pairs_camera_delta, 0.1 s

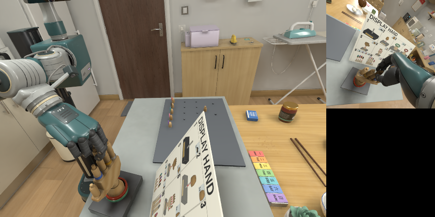R -164 106 401, 13 83 54, 90 13 -41, 7, tips 15 35 124, 24 57 125, 7 58 125, -10 43 56, -22 42 51. Base. Camera 513, -9 -83 -55

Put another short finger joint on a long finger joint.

position x=+0 y=+4 z=+1 rotation rx=+0.0 ry=+0.1 rz=-0.1 grip=-7 thumb thumb_x=+1 thumb_y=+8 thumb_z=-2 index index_x=-1 index_y=-4 index_z=-2 middle middle_x=+0 middle_y=-4 middle_z=-2 ring ring_x=+0 ring_y=+0 ring_z=+0 little little_x=+0 little_y=+0 little_z=+0 | base forward=+0 left=+0 turn_left=+0.0
